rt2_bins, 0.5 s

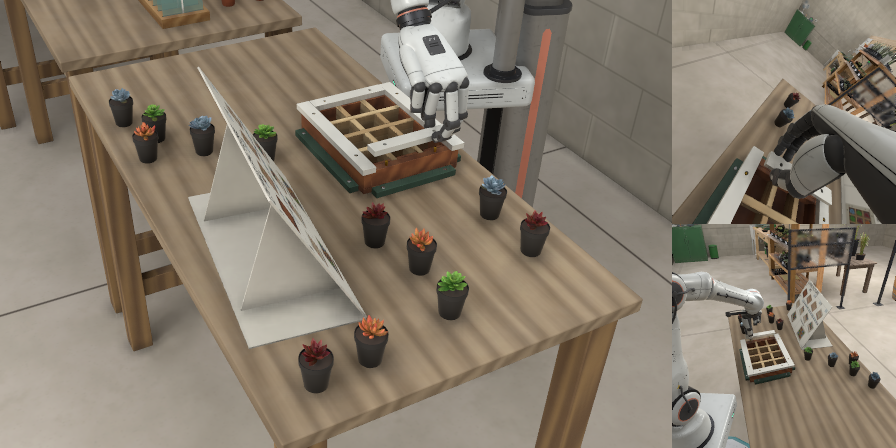R 191 525 102, 2 1 -100, -34 94 0, 23, tips 22 42 177, 33 86 178, 9 86 178, -14 60 79, -31 60 72. Base. Camera 580 1885 914, -11 -79 -60, -99 13 1

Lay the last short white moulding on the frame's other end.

0 125 130 121 127 126 128 241 128 128 128 128 128 128 128 128 128 128 128 128 128 128 128 128 128 128
